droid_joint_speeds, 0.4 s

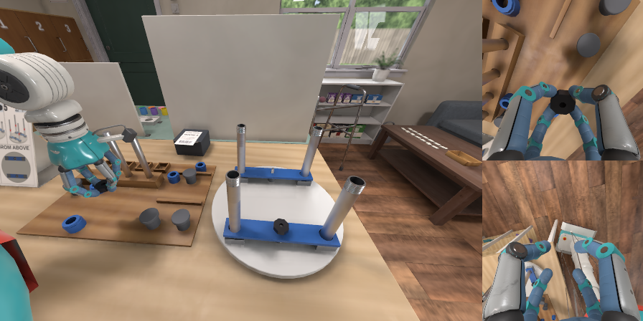R joints 57 107 -41 130 -67 91 72, 299 -401 1191, 0 0 -100, -87 49 0, 46, tips 0 -30 123, 30 0 123, 0 30 123, -30 0 123. L joints 7 100 -51 134 -118 52 -27, 209 446 916, 1 2 -100, 21 -98 -2, 28, tips 0 20 123, 20 0 123, 0 -21 123, -21 0 123. Torso joints 565. Base. Head 32 36. Camera 150 46 1175, 69 43 -59, 53 -85 0

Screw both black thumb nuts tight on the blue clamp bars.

[0.01, 0.00, 0.00, -0.01, 0.01, 0.01, 0.00, 0.63, 0.000, 0.000, 0.000, 0.000, 0.000, 0.000, 0.000, 0.000, 0.000, 0.000, 0.000, 0.000, 0.58, -0.59, 0.18, 0.15, 0.19, 0.94, 0.64, 0.90, 0.000, 0.000, 0.000, 0.000, 0.000, 0.000, 0.000, 0.000, 0.000, 0.000, 0.000, 0.000, -0.004, 0.000, 0.000, 0.000, 0.00, 0.00]
